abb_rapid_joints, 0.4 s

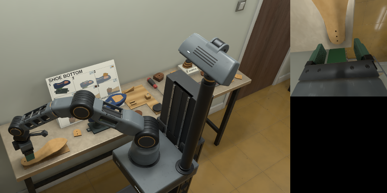R joints 37 55 69 0 57 143, 521 -344 96, -1 0 -100, 0 100 0, 79. Torso joints 529. Base. Camera 639 658 1293, -48 -57 -67, -81 59 7
MoveAbsJ [36.6,55.2,68.8,-0.4,56.6,143.4], vmax, fine, tool0;
g_MoveTo 79.1;
Set_torso [528.9];
Set_base [0.0,0.0,0.0];

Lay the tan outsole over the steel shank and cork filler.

MoveAbsJ [36.4,58.1,66.6,-0.4,55.2,146.8], vmax, fine, tool0;
